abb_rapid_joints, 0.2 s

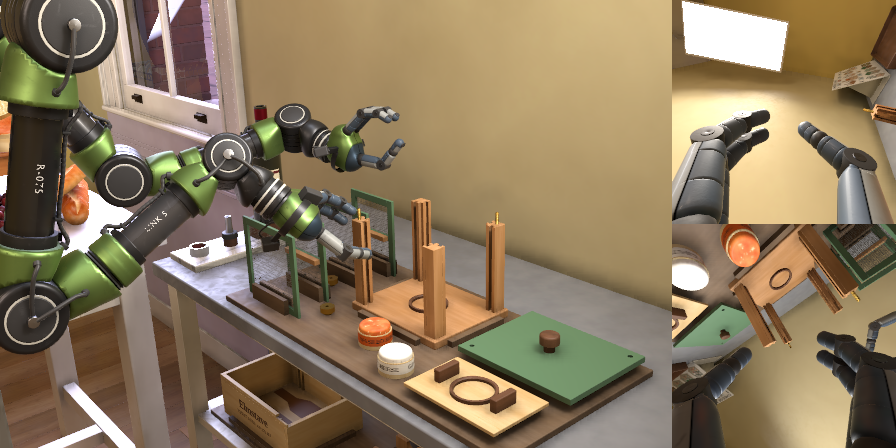R joints 2 -22 143 -33 -82 -51, 466 -290 228, 87 0 -50, 24 87 42, 72, tips 0 -45 145, 12 44 147, -12 44 147. L joints -15 25 79 63 -66 -62, 666 -145 331, 29 -88 37, 6 -37 -93, 31, tips 0 24 145, 12 -24 146, -12 -24 146. Torso joints 709. Base. Camera -236 -1290 688, 52 78 -34, 82 -57 -6
T_ROB_R: MoveAbsJ [2.0,-22.4,142.6,-33.2,-82.4,-51.1], vmax, fine, tool0;
T_ROB_R: g_MoveTo 71.6;
T_ROB_R: Set_thumb [0.0,-44.8,145.2];
T_ROB_R: Set_index [11.5,43.9,146.8];
T_ROB_R: Set_middle [-11.5,43.9,146.8];
T_ROB_L: MoveAbsJ [-15.4,25.1,79.0,62.6,-66.3,-62.1], vmax, fine, tool0;
T_ROB_L: g_MoveTo 30.7;
T_ROB_L: Set_thumb [0.0,24.2,145.5];
T_ROB_L: Set_index [11.5,-23.6,146.1];
T_ROB_L: Set_middle [-11.5,-23.6,146.1];
Set_torso [709.0];
Set_base [0.0,0.0,0.0];

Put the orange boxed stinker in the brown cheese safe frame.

T_ROB_R: MoveAbsJ [-0.7,-23.7,135.8,-40.3,-75.2,-50.4], vmax, fine, tool0;
T_ROB_R: g_MoveTo 71.3;
T_ROB_R: Set_thumb [0.0,-44.7,144.9];
T_ROB_R: Set_index [11.5,44.0,146.9];
T_ROB_R: Set_middle [-11.5,44.0,146.9];
T_ROB_L: MoveAbsJ [-13.9,25.3,79.4,59.4,-65.0,-75.2], vmax, fine, tool0;
T_ROB_L: g_MoveTo 22.0;
T_ROB_L: Set_thumb [0.0,19.2,145.5];
T_ROB_L: Set_index [11.5,-19.6,146.1];
T_ROB_L: Set_middle [-11.5,-19.6,146.1];
Set_base [0.0,0.1,0.0];
